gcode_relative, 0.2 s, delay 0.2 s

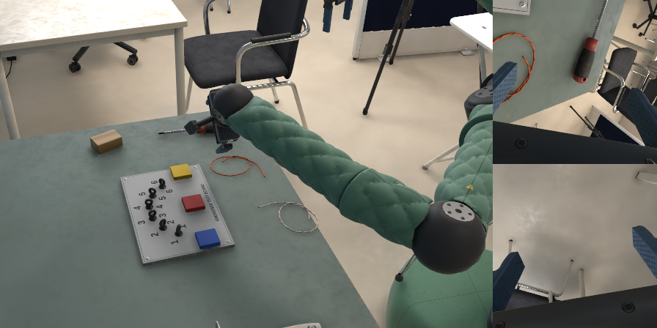R 641 12 991, 0 0 -100, 0 100 0, 110. L 617 618 931, 57 -42 -71, 58 -40 71, 110. Camera -138 1547 1724, 46 -65 -60, -80 -60 4

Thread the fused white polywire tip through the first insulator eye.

T1 G91 G1 X0.0 Y-0.1 Z0.0
T2 G91 G1 X-15.6 Y7.3 Z-4.6 A2.7 B5.0 C0.2 S110.0
